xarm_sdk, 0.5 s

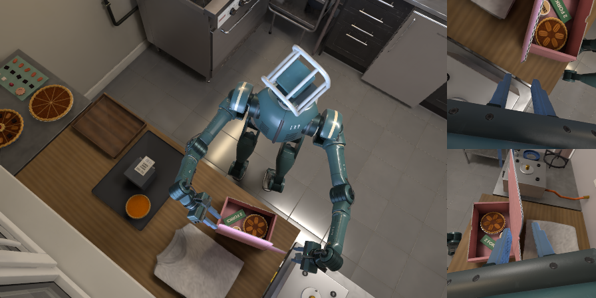R 623 -129 313, 19 76 -61, 95 0 30, 35. L 624 228 210, 1 -37 -93, -100 -4 1, 34. Base. Camera 796 -81 1492, -37 -10 -92, -33 94 4
right.set_servo_cartesian([623.1, -128.9, 312.6, 154.2, -47.0, 109.2])
right.set_gripper_position(274)
left.set_servo_cartesian([624.5, 227.6, 209.8, 179.4, -21.9, -87.3])
left.set_gripper_position(265)
base.move(0.0, 0.0, 0.0)

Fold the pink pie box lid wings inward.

right.set_servo_cartesian([624.6, -127.4, 313.2, 153.4, -46.6, 109.9])
left.set_servo_cartesian([626.3, 210.1, 203.5, 179.4, -22.1, -87.5])
base.move(0.0, -0.2, 0.0)
